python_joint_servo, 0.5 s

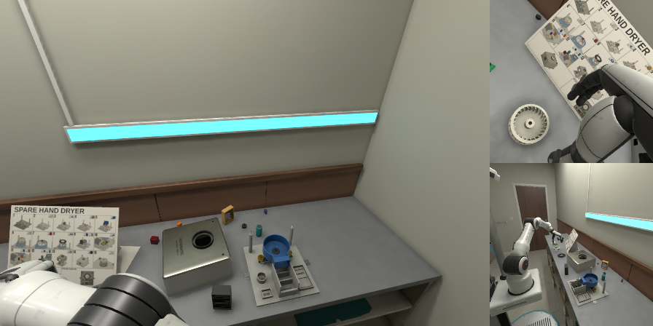R joints -63 47 61 -55 65 54, 499 654 129, 1 -2 -100, 99 16 0, 104, tips 22 4 177, 34 129 178, 9 129 178, -14 57 94, -31 55 85. Torso joints 541. Base. Camera 30 138 776, 86 -21 -47, -24 -97 0
arm.servo_j([-1.106, 0.822, 1.067, -0.962, 1.128, 0.939])
arm.gripper.move(0.104)
arm.move_thumb(0.022, 0.004, 0.177)
arm.move_index(0.034, 0.129, 0.178)
arm.move_middle(0.009, 0.129, 0.178)
arm.move_ring(-0.014, 0.057, 0.094)
arm.move_little(-0.031, 0.055, 0.085)
torso.move(0.541)
base.move(0.000, 0.000, 0.000)

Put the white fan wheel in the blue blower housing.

arm.servo_j([-1.125, 0.971, 0.975, -0.960, 1.023, 0.992])
arm.move_ring(-0.014, 0.057, 0.093)
arm.move_little(-0.030, 0.055, 0.084)
